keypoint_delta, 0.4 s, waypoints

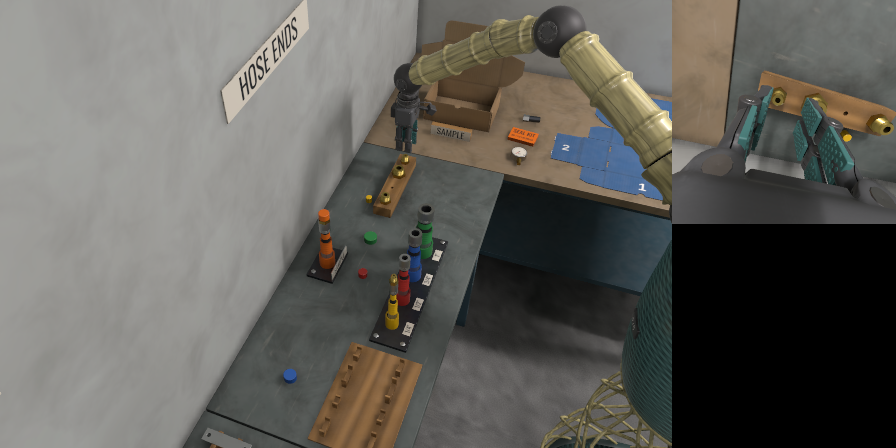R 171 1262 1565, 1 100 -2, -39 -1 -92, 38. Base. Camera 1388, -3 72 69, 100 4 0

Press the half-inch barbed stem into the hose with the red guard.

R501502506499499502499500502 B500500500
